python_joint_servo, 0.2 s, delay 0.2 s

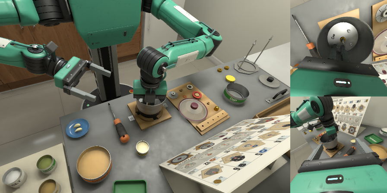R joints 121 72 -133 138 -2 -13 -88, 510 -167 182, 63 73 -26, 76 -65 0, 110. L joints 79 14 -76 91 79 -102 48, 579 -18 67, 0 0 -100, 44 90 0, 15. Torso joints 555. Base. Camera 906 -230 550, -58 35 -74, 46 89 6
right.servo_j([2.120, 1.260, -2.313, 2.410, -0.031, -0.230, -1.536])
right.gripper.move(0.110)
left.servo_j([1.384, 0.242, -1.322, 1.580, 1.381, -1.774, 0.838])
left.gripper.move(0.015)
torso.move(0.555)
base.move(0.000, 0.000, 0.000)

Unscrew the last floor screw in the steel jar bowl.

right.servo_j([2.125, 1.260, -2.316, 2.410, -0.028, -0.230, -1.537])
left.servo_j([1.420, 0.250, -1.351, 1.581, 1.424, -1.751, 0.132])
